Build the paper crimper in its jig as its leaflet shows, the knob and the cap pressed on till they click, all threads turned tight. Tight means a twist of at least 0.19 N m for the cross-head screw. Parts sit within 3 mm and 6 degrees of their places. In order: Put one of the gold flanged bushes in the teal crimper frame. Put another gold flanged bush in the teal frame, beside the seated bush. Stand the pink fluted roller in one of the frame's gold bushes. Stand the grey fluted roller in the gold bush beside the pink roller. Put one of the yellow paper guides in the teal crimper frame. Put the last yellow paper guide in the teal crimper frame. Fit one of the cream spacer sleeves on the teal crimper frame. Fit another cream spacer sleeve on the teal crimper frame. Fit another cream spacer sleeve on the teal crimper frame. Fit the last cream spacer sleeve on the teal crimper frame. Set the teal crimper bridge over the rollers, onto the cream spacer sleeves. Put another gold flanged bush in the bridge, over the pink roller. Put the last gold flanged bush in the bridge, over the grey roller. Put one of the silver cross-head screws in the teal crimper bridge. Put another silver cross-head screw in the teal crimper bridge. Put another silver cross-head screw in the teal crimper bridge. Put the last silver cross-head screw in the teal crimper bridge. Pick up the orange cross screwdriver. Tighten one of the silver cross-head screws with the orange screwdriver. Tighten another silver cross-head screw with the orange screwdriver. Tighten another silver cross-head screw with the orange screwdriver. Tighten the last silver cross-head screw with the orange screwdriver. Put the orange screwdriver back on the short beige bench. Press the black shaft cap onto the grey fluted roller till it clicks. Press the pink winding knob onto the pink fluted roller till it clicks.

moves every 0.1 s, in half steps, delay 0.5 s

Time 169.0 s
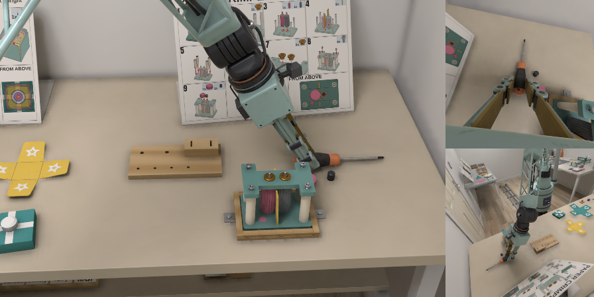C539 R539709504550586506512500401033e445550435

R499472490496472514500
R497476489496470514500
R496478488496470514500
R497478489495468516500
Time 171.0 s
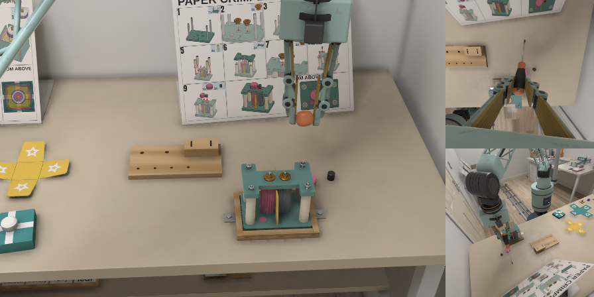C539 R534669490500599489600500499032e454546422

R493458480473440484500
R494458478476440481500
R495456481478438478500
R493456480481438477500
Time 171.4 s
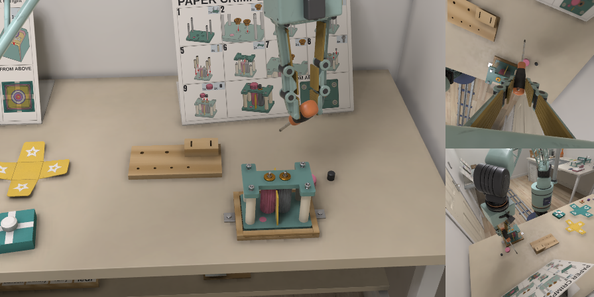C539 R533661485513595472591500541032e447543426

R495456481485438475500
R495458481487440476500
R493460480489440475500
R492464481492442474500
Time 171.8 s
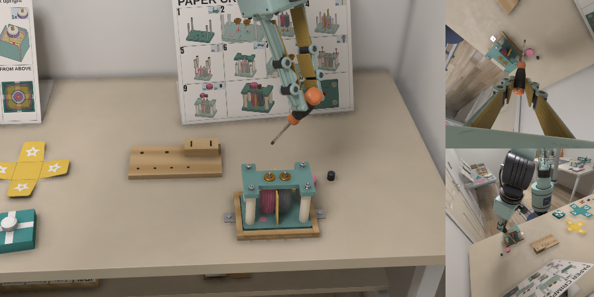C539 R532653481537587468565500576032e434532423

R494470483497446477500
R494474487500452481500
R496482488500460484500
R496488488499464486500
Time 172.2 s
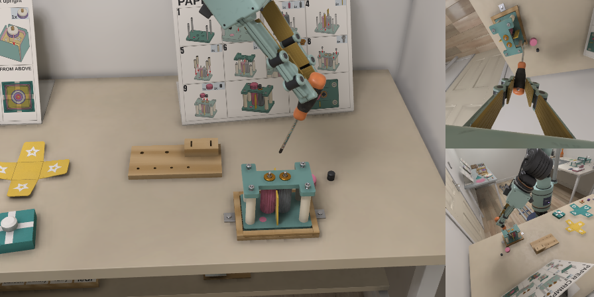C539 R531645478564575481528500596032e420518412

R497494489501468487500
R496498491502472489500
R495506492502476492500
R496520495501484494500
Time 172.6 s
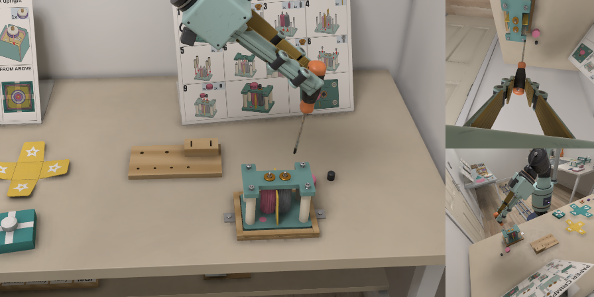C539 R530639475577563505494500600032e412508399

R497528498502490497500
R500520500
hold
hold
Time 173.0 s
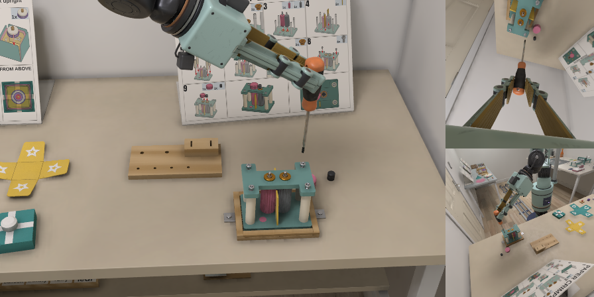C539 R529639473580556522473501596032e412505392

hold
hold
R498506499
R498510499
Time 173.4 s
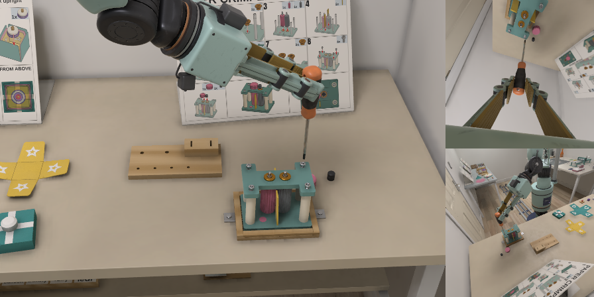C539 R529643472580555526469500595032e414506393

R498512499
R498512499
R501512498
R500510500
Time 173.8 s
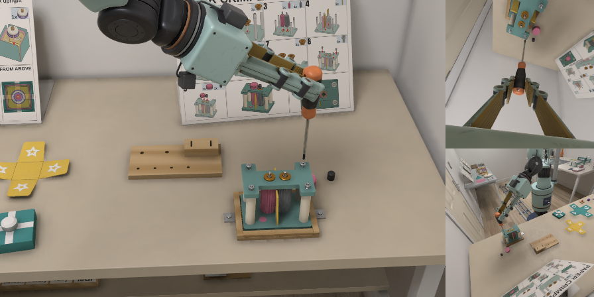C539 R529643472579555526469500595032e414506393

R500510500
hold
hold
R503508499497500510500
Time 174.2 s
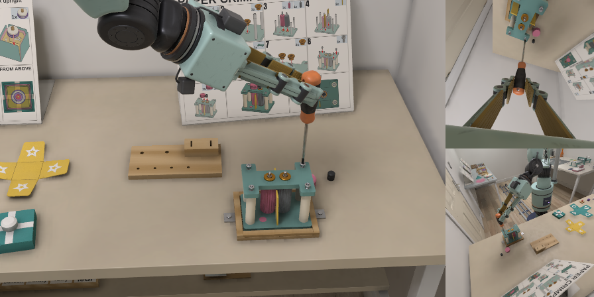C539 R529645472580555525469501595032e415506394

R503506499495500516500
R503504499494500522500
R502502501496500519500
R502502501494500518500
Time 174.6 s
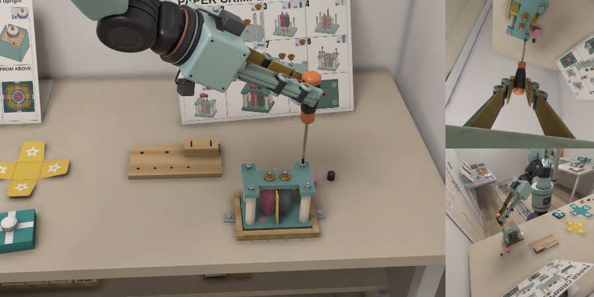C539 R529645472580554525469501595032e415507394

R502502501495500513500
R502502501495500513490
R502502501496500514500
R504500500496498514500
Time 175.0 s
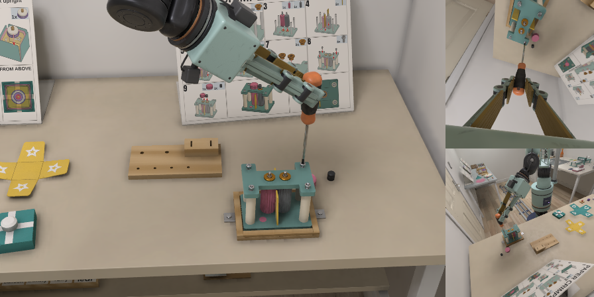C539 R529645472571566523470500595032e414505391

R502500501496498514500
R502500501496500514500
R502500501495500516500
R502500501493500519500
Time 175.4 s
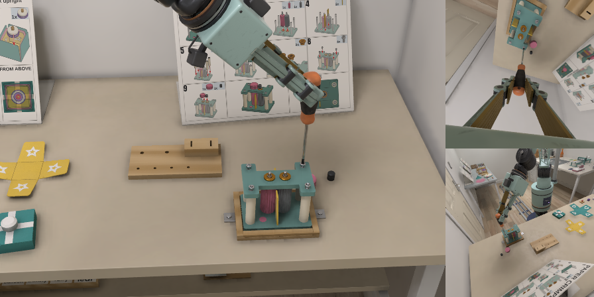C539 R530645472564574520470500595031e415505390

R502500501492498521500
R503502502492498525500
R504502500491500530500
R506502501490500532500
